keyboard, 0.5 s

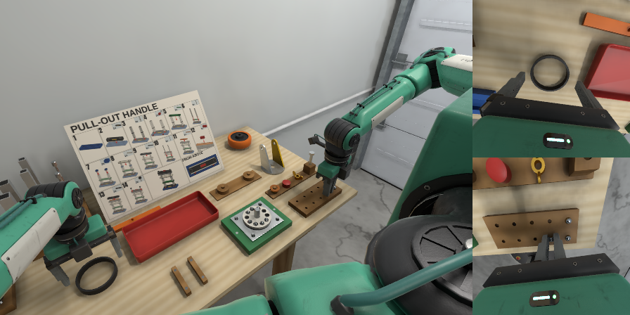R 281 570 616, 1 100 1, 73 -1 68, 11. L -346 551 353, 1 100 1, 80 -1 60, 106. Base. Camera 598, -1 58 82, 100 2 0

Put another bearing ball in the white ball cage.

R> a20 r28 s9 x11
